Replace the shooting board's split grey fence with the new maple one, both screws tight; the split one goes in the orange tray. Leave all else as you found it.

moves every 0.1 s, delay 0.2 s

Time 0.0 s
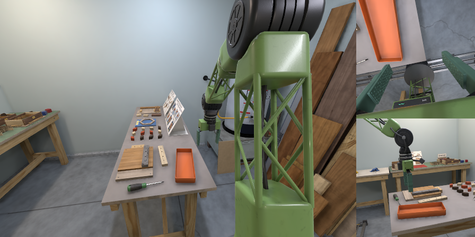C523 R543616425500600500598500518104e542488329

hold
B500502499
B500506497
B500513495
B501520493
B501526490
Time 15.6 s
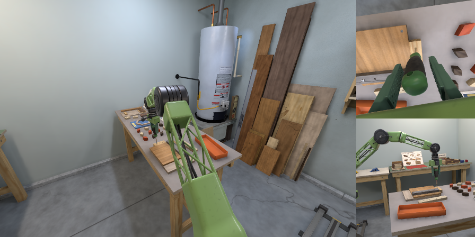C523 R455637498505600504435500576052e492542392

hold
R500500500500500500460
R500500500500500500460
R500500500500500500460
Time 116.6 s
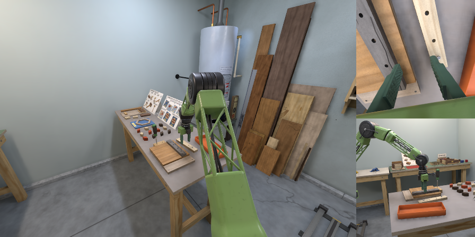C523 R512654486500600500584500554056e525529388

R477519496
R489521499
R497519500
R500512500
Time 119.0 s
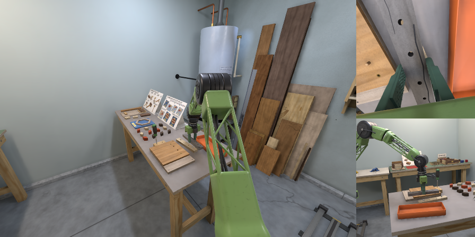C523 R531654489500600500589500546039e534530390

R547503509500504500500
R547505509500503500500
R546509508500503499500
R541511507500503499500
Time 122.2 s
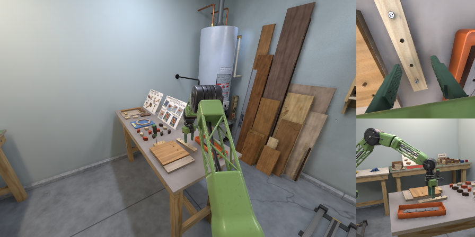C523 R521663503501600500580500560059e531544401

hold
hold
R501508500
R502515500
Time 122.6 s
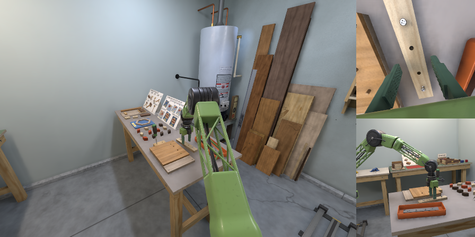C523 R518665503501600500579500561059e528546403

R501518501
R500514500
R500508500
hold
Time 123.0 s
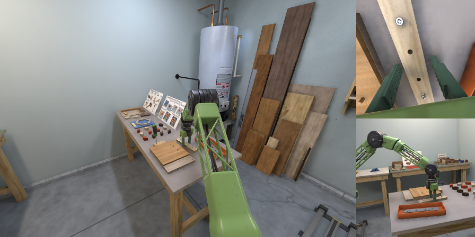C523 R518671504501600500579500561059e528548405

hold
R500501500500500500460
R500501500500500500460
R500500500500500500460
R500500500500500500460
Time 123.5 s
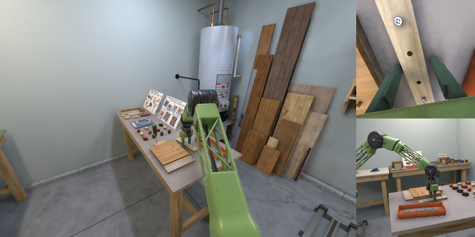C523 R518672504501600500579500561058e528549405

R500500500500500500460
hold
hold
hold
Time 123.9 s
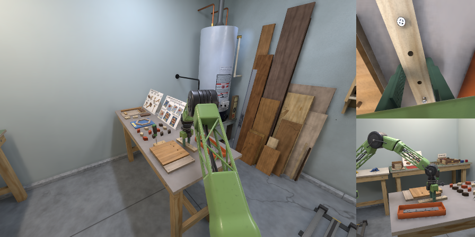C523 R518673504500600500579500561040e528549405

R498490498
R495480495500501500500
R488473488500502500500
R481473482500503500500
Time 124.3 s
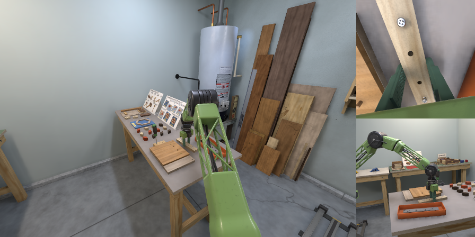C523 R518671503500600500579500561040e528549404

R474476476500503500500
R470481472500503500500
R468489471499503500500
R470495472499503501500
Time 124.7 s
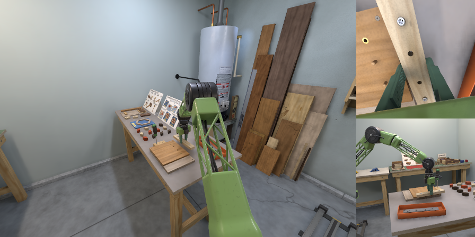C523 R510660496500600500581499558040e523539397

R478505480500502501500
R486510487500501500500
R493509494
hold
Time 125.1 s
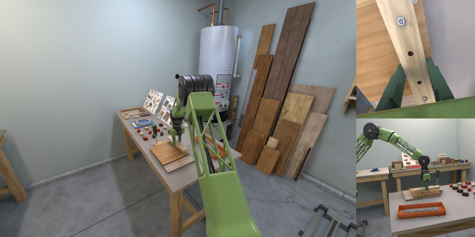C523 R498658485500600500584500555040e517532390

hold
hold
hold
R500502500
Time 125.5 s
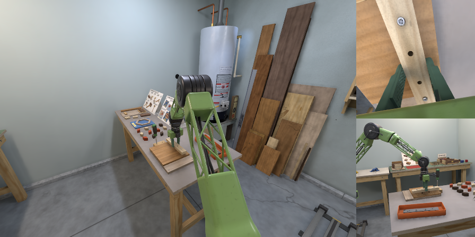C523 R496660483500600500584500554040e515532389

R500505500
R500506500
R501506500
R501508500
